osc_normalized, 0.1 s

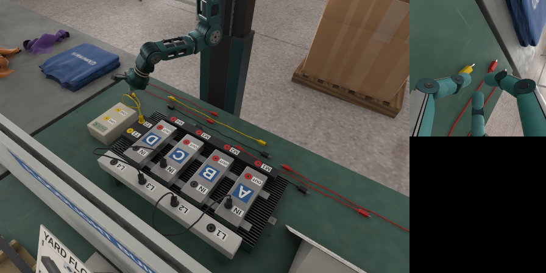R 308 -220 73, -24 -64 -73, -88 -17 45, 23, tips 0 -20 152, 17 10 152, -17 10 152. Base. Camera 917 548 769, -57 -36 -74, -55 83 3

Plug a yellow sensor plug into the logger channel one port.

[-0.006, 0.001, -0.034, -0.076, -0.028, -0.018, 0.67, 0.000, 0.000, 0.000, 0.000, 0.000, 0.000, 0.000, 0.000, 0.000, 0.000, 0.000, 0.000]
